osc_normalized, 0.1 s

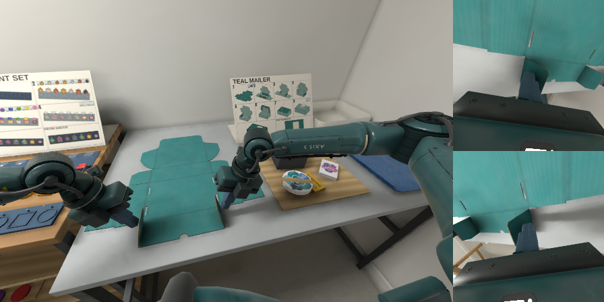R 393 -82 54, 0 35 -94, 0 -94 -35, 0. L 393 166 55, 1 -35 -94, 0 -94 35, 0. Base. Camera 113 -19 461, 78 -18 -61, -22 -97 0

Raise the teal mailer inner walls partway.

[0.069, -0.119, 0.003, -0.046, 0.002, -0.001, 1.00, 0.068, 0.118, 0.004, 0.042, 0.003, 0.000, 1.00, 0.000, 0.000, 0.000]
